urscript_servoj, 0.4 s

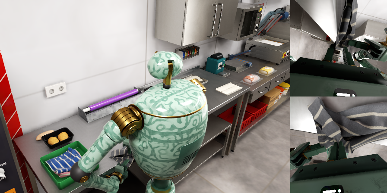R joints 28 6 -72 101 74 -128 -81, 254 33 56, 0 1 -100, 40 -92 -1, 4. L joints 21 44 -103 86 34 56 55, 216 88 14, 45 -89 -9, 4 -8 100, 28. Torso joints 568. Base. Camera -669 768 1105, 64 -59 -48, -67 -75 3
servoj([0.4839, 0.0984, -1.2584, 1.7602, 1.2961, -2.2404, -1.4116]) # right
rq_move(246) # right
servoj([0.3710, 0.7711, -1.7991, 1.5051, 0.5883, 0.9781, 0.9581]) # left
rq_move(189) # left
set_torso([0.568])
set_base([0.000, 0.000, 0.0000])

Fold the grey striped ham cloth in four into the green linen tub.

rq_move(240) # right
servoj([0.3638, 0.7976, -1.8069, 1.5069, 0.5614, 1.0083, 0.9596]) # left
rq_move(113) # left
